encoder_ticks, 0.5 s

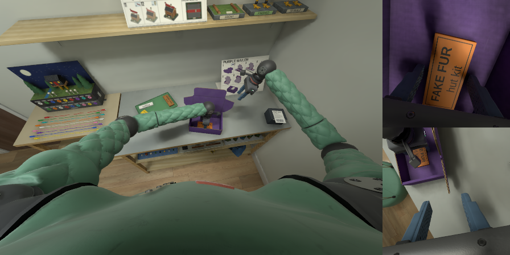R joints 26 48 -27 106 70 -91 -48, 726 -343 278, 6 34 -94, 99 -16 1, 47. L joints 47 12 -83 81 48 -81 -29, 670 -136 20, 0 0 -100, -99 16 0, 68. Torso joints 945. Base. Camera 133 -8 888, 51 -2 -86, -3 -100 0
2347,2591,1746,3251,2843,1012,1500,47,2587,2184,1100,2974,2600,1127,1716,68,945,0,0,2048

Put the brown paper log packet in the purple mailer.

2348,2591,1746,3252,2843,1011,1501,47,2637,2254,1128,3116,2655,1042,1712,68,944,0,0,2049
